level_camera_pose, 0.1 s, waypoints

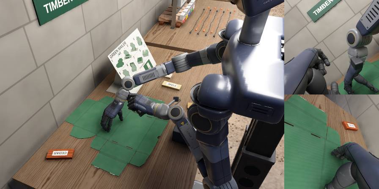R -151 902 862, -3 100 -1, -70 -3 -72, 90, tips 8 -5 124, 21 99 126, 4 101 125, -12 102 122, -28 101 104. L -52 726 804, -62 71 35, 62 71 -35, 27, tips 16 -17 107, 16 -76 108, 6 -44 74, -10 -40 66, -21 -39 60. Base. Camera 1767, -1 63 78, 100 1 0
R462725465497600499430497428090t500500500i500500500m500500500r500500500l500500500 L487681451438571535562571465027t500500500i500500500m500500500r500500500l500500500 B500500500

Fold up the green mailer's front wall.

R463728465498600499430498429075t507503502i500499500m500499501 L487682451439571534562570465027 B501500500
